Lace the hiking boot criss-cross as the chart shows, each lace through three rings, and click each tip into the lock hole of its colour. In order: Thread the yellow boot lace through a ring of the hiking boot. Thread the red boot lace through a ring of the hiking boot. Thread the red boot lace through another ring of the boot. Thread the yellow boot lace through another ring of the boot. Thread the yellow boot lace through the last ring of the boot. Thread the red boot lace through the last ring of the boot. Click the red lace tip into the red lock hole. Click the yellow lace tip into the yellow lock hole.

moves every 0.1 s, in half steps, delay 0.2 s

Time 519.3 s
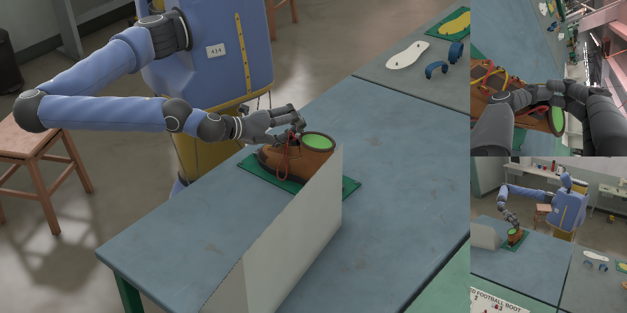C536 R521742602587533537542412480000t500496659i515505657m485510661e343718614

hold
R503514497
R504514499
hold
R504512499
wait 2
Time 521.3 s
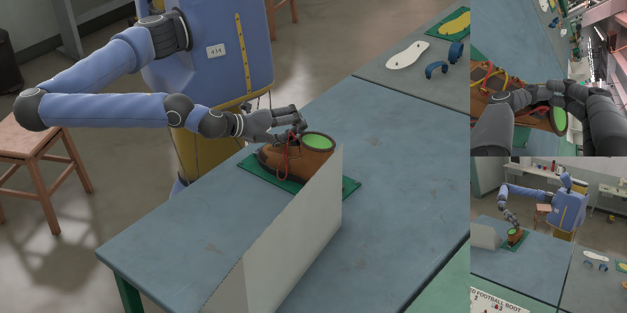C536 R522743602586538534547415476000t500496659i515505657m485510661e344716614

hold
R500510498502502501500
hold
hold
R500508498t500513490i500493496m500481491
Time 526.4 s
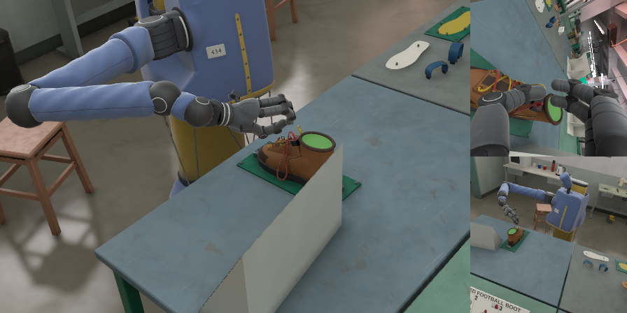C536 R514734602587538532547416472007t500484659i515513660m485514660e337715618

R430434509e452484541
R429432513
R429430513
R429432513
R433434514
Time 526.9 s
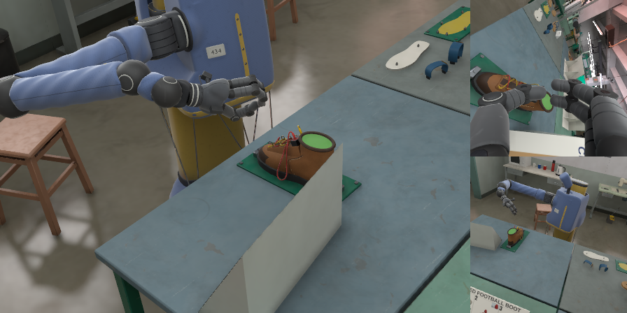C536 R495718603587538531547416472007t500484659i515513660m485514660e324712627

R459458510
hold
R503498503
hold
Rt500496500i500504500m500504500
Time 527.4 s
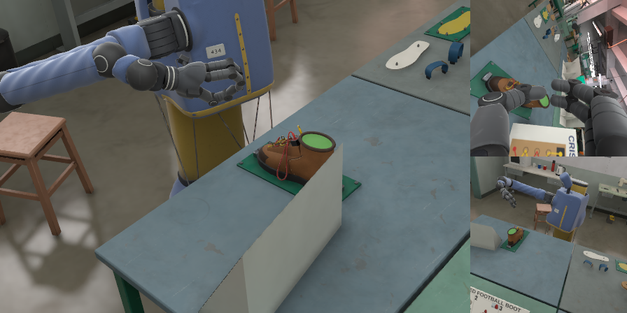C536 R484708605587538532547416472007t500484659i515513660m485514660e317711634

Rt500488500i500513500m500513500
Rt500480500i500520500m500520500
Rt500482502i500519502m500518502
Ri500512502m500512502
hold
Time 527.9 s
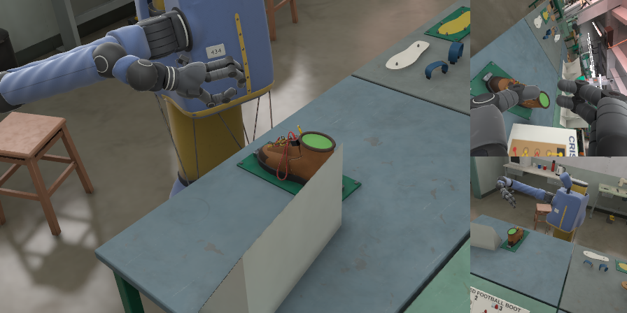C536 R484708605587538532547416472041t500467659i515531661m485531661e317711634

hold
hold
hold
hold
hold
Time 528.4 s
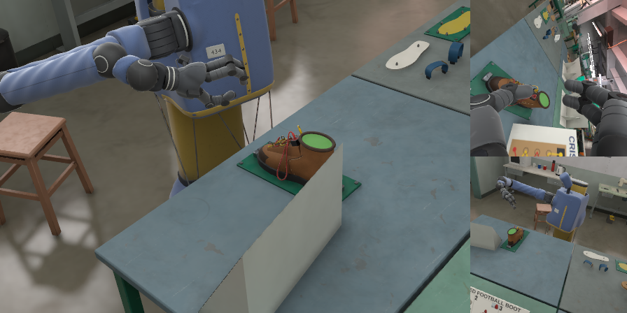C536 R484708605587538532547416472051t500462661i515536662m485536662e317711634

hold
hold
hold
hold
hold
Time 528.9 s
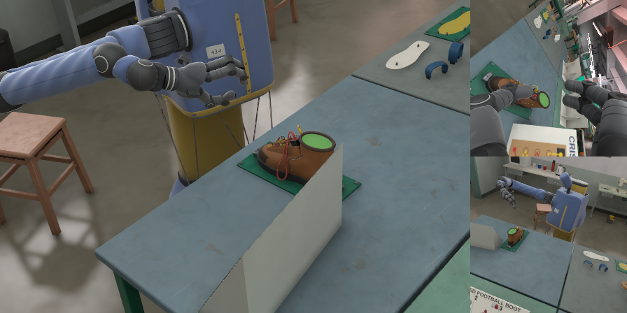C536 R484708605587538532547416472051t500462661i515536662m485536662e317711634

done
